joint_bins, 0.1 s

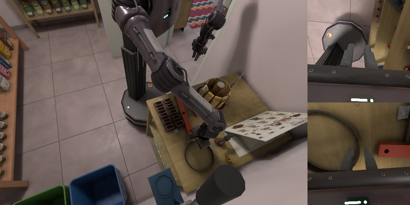R joints 75 22 -119 42 -55 15 -120, 589 -277 804, -1 1 -100, -85 53 1, 22. L joints 89 58 -126 131 -60 -24 -143, 280 213 895, 0 0 -100, 86 -50 0, 22. Torso joints 824. Base. Camera 481 -614 1618, -25 42 -87, 79 61 6

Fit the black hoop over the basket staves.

128 128 128 128 128 128 128 51 128 128 128 128 128 128 128 51 128 128 128 128
